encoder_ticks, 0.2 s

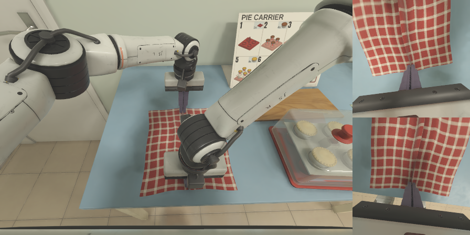R joints 117 5 -126 128 -86 48 111, 265 -38 833, 0 0 -100, 3 -100 0, 2. L joints 92 -6 -111 48 -74 75 53, 552 -27 833, 0 0 -100, -3 100 0, 2. Torso joints 336. Base. Head 0 52. Camera 144 0 1298, 62 0 -79, 0 -100 0
3380,2110,611,3506,1067,2594,3309,2,3089,1981,786,2594,1203,2907,2651,2,336,0,0,2048,2047,2640

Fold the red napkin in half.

3388,2117,618,3509,1080,2601,3299,0,3096,1981,789,2598,1205,2912,2654,0,336,0,0,2048,2046,2640
